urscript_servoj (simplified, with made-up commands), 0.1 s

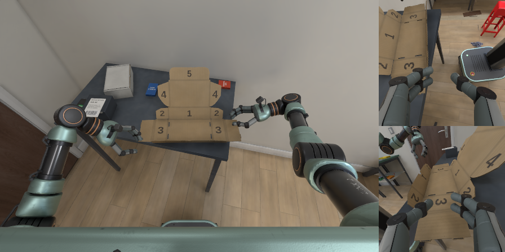R joints 42 18 34 78 -102 -11, 577 -206 851, -5 93 -37, 99 0 -12, 33, tips 0 -26 145, 12 25 146, -12 24 146. L joints 5 29 110 69 -100 10, 434 211 876, 2 -62 -79, -98 14 -14, 33, tips 0 26 146, 12 -25 146, -12 -25 146. Torso joints 694. Base. Head 0 55. Camera 127 0 1444, 57 0 -82, 0 -100 0
right: servoj([0.7287, 0.3151, 0.5965, 1.3617, -1.7757, -0.1941])
right: rq_move(188)
right: set_thumb([0.000, -0.026, 0.145])
right: set_index([0.012, 0.025, 0.146])
right: set_middle([-0.012, 0.024, 0.146])
left: servoj([0.0912, 0.5028, 1.9128, 1.2020, -1.7451, 0.1734])
left: rq_move(188)
left: set_thumb([0.000, 0.026, 0.146])
left: set_index([0.012, -0.025, 0.146])
left: set_middle([-0.012, -0.025, 0.146])
set_torso([0.694])
set_base([0.000, 0.000, 0.0000])
set_head([-0.0014, 0.9599])

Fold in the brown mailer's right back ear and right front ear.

right: servoj([0.7435, 0.3136, 0.5594, 1.3590, -1.7548, -0.2154])
right: rq_move(145)
right: set_thumb([0.000, -0.039, 0.145])
right: set_index([0.012, 0.038, 0.146])
right: set_middle([-0.012, 0.038, 0.146])
left: servoj([0.1532, 0.4055, 1.8667, 1.1149, -1.8015, 0.1599])
left: rq_move(205)
left: set_thumb([0.000, 0.020, 0.144])
left: set_index([0.012, -0.021, 0.145])
left: set_middle([-0.012, -0.021, 0.145])
set_head([-0.0003, 0.9601])
